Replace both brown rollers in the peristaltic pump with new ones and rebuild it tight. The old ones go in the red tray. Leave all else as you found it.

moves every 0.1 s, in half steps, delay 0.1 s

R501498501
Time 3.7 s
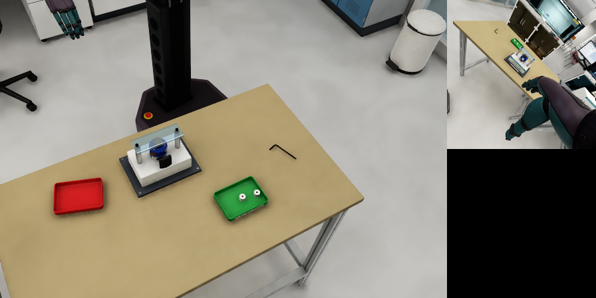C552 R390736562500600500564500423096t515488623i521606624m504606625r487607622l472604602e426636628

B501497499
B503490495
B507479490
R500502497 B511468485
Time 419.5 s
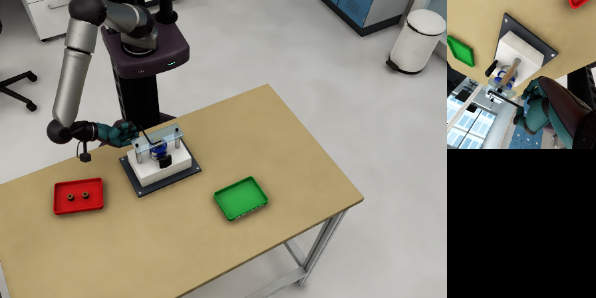C552 R450772481591495541503600505007t518531606i518563608m507544574r490540566l478539559e423686526

R497494500486496520500
hold
hold
R500498503500500500500
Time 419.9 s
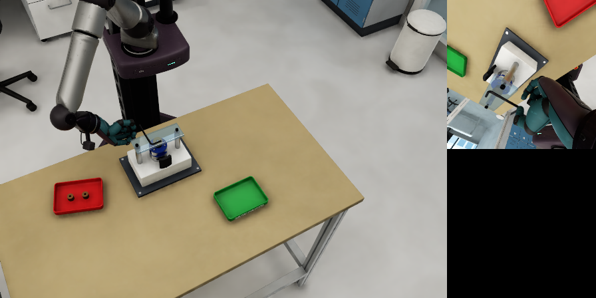C552 R449772481590510543491599496007t518531606i518563608m507544574r490540566l478539559e426683529

R503498503
R510500507500496500500
R520502511500490500500
R527502515500486500500
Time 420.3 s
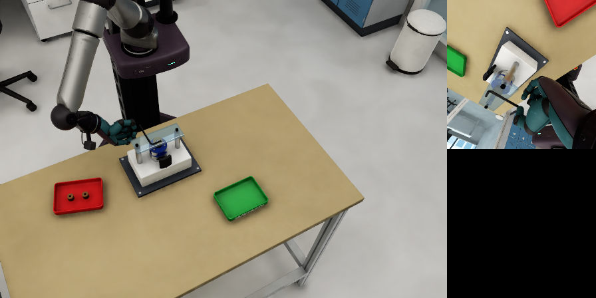C552 R451772481589510545491599496007t518531606i518563608m507544574r490540566l478539559e426683528

R528502517500486500500
R520500514
R511500508
hold
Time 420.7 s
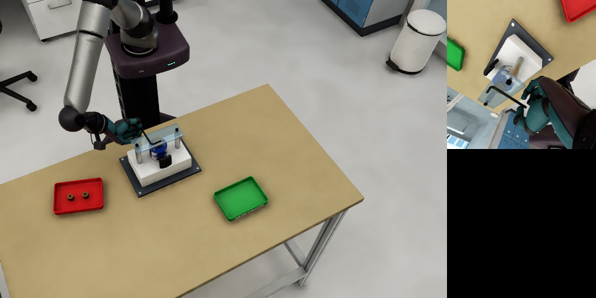C552 R454772483586510550491599495007t518531606i518563608m507544574r490540566l478539559e428683528

hold
Rt500505500i501495500
hold
Ri501495500
Ri500495500
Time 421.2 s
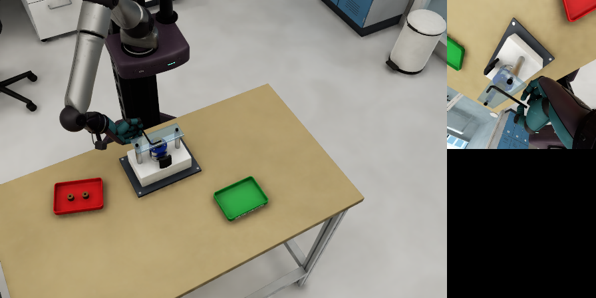C552 R454772483586510550491599495000t518536606i519558608m507544574r490540566l478539559e428683528

Rt500501500i500495500
Rt500501500i500495500
Rt500503500i501496500
Rt501503497i501496497m499500499r500500499l501500499
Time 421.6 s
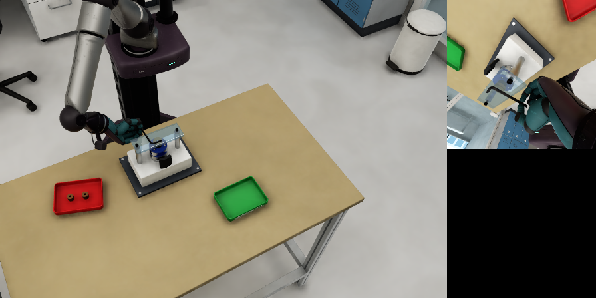C552 R454772483586510550491599495000t518536607i519554609m507544574r490540566l478539559e428683528

Rt501508495i502492494m500500497r500500497l501500497
Rt501511492i502489491
Rt501511494i501490493m500500497r500500497l501500497
Rt501511495i501489494m500500497r500500497
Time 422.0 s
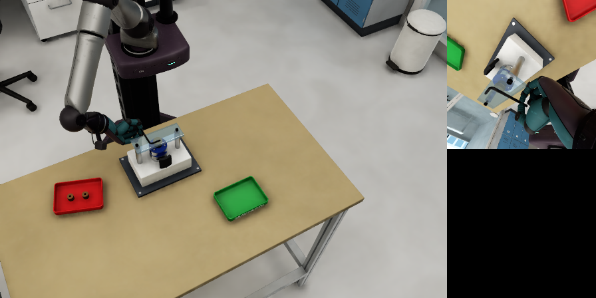C552 R454772483586510550491599495000t518538604i520552607m507544571r490540563l479539557e428683528

Rm500500497r500500497l500500498
Rm500500497r500500497l500500498
Rt502511495i502489493m500500497r500500497l500500498
hold
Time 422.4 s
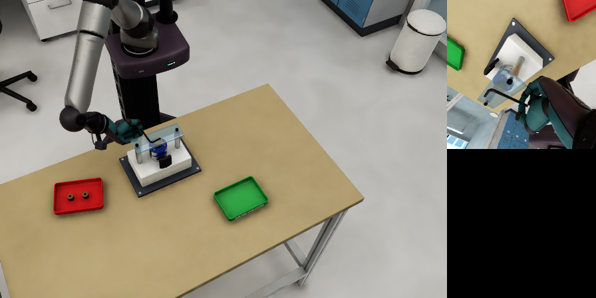C552 R454772483586510550491599495000t517538605i519552608m507544567r490540560l479540554e428683528

Rm500500497r500501498l500501498
R500492503
R500478503
R501458501497492503500t503511494m500501498r499501499l500501499
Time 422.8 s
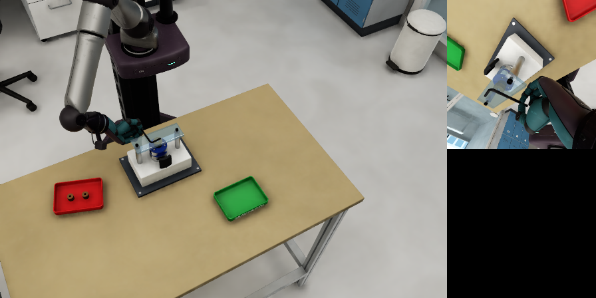C552 R454771483586510550491599495000t517538605i519552608m507544564r491541557l479541552e428683529

R503436500493478510500
R507424490485454518500
R513424479475430528500r500502499
R517436466466412531500
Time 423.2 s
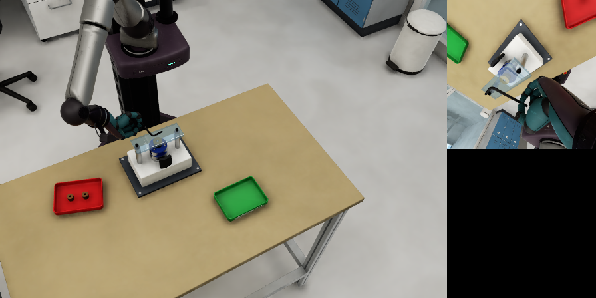C552 R454761483573521565485598486000t518538605i519552608m507545562r490542556l478541551e432680531

R521452456458402531500
R522468452452398526500
R522478452448396519500
R521484456446396511500
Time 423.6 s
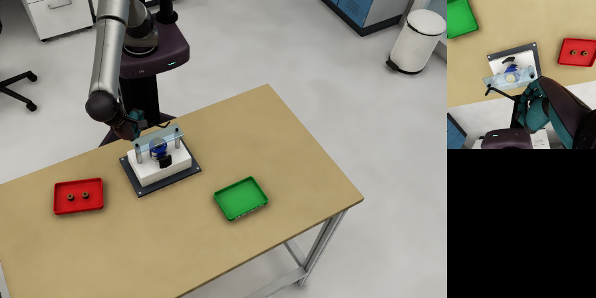C552 R456756475518552584490586449000t518538605i519552608m507545562r490543556l478541551e440680531

R518488459443396503500
R518490462443396495500
R515492465445396487500
R514492466448396479500
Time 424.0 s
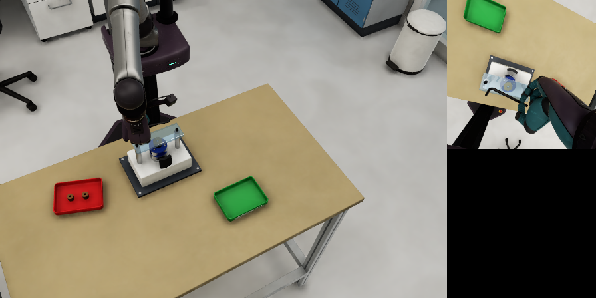C552 R457755468481573566523569431000t518538605i519552608m507545562r490543556l478541551e443676537

R511492469452396472500
R507494467456396465500
R504494467460396461500
R501496465467398453500t502510495i503488492
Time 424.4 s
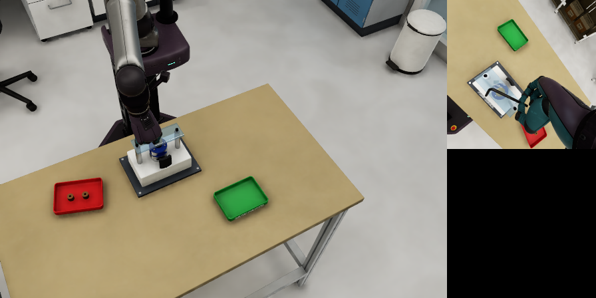C552 R459755460468591525576541449000t518538605i519552608m507545562r490543556l478541551e437672542

R500496460474398449500
R498498453481398445500
R498496448490398442500
R498502442497402443500
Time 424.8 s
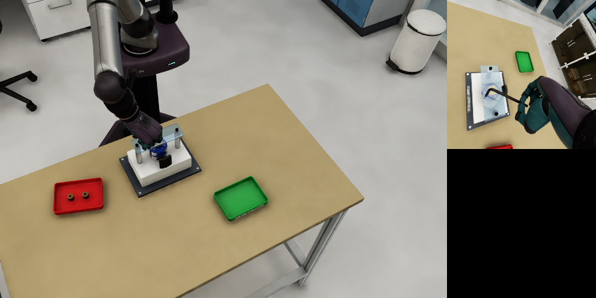C552 R460755453485599504598515492000t518538605i519552608m507545562r490543556l478541551e424679534

R500510435503410449500
R498526442506432463500
R500540460506458477500
R500540480
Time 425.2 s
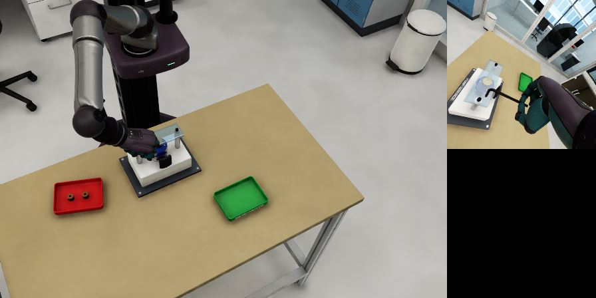C552 R460758443507600504594492532000t518538605i519552608m507545562r490543556l478541551e420699516

R501526496
hold
hold
hold
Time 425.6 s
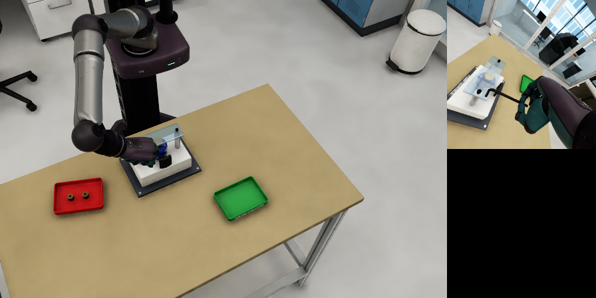C552 R461762442509600505593490535000t518538605i519552608m507545562r490543556l478541551e420703513

hold
R497502511507500499500
R494504517513500499500
R493508524516498496500
R496510524514498497500
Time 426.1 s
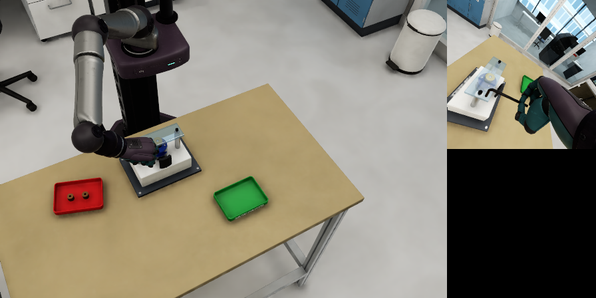C552 R460762444509599509593488535000t518538605i519552608m507545562r490543556l478541551e419704513

R500512520
R504512516504500499500
R506510508493500496500
R503504506484500493500
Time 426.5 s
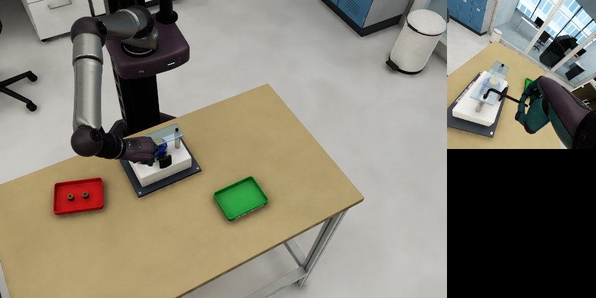C552 R460764447511598514593485535000t518538605i519552608m507545562r490543556l478541551e418704513

R501500504479500490500
R499498504477500489500
R500498503483500492500
hold
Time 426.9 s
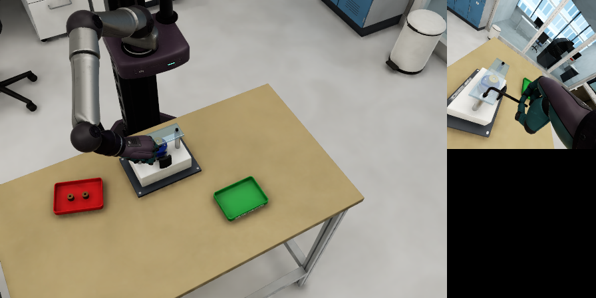C552 R461765447516599503592484537000t518538605i519552608m507545562r490543556l478541551e415700517

R500498503
hold
R500498503499500499500
hold
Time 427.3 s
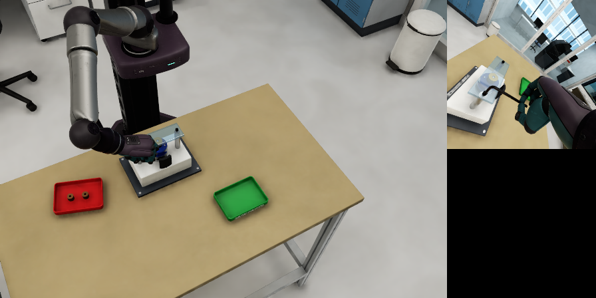C552 R461765447517599500591484537000t518538605i519552608m507545562r490543556l478541551e414700517

hold
R497498500500506500500
R493498499500512500500
R487498499500516500500
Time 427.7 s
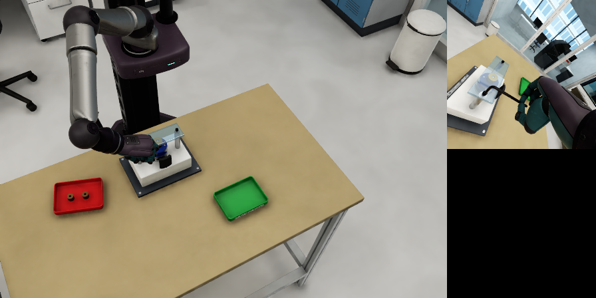C552 R460765446517598500592484535000t518538605i519552608m507545562r490543556l478541551e413699518

R486498500500518500500
R487498499500518500500
R489500497500520500500
R489500497500520500500
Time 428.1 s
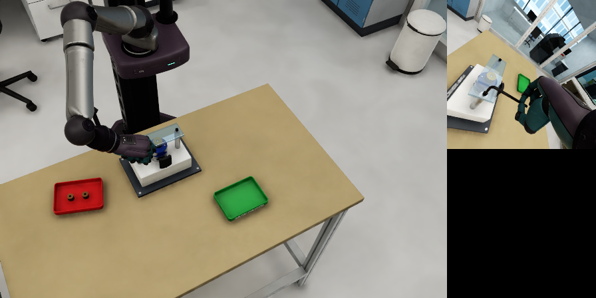C552 R458765446517598498595484525000t518538605i519552608m507545562r490543556l478541551e412697520

R489498500500520500500
R487498499500518500500
R487498499499518499500t502510496i503488491
R487498499499518499500
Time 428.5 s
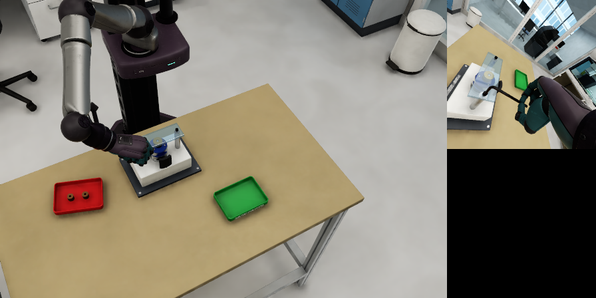C552 R456765445517598497597484515000t518538605i519552607m507545562r490543556l478541551e410695523

R487498501499518501500
R487498501499518501500
R487498499500518500500
R489498500500520500500
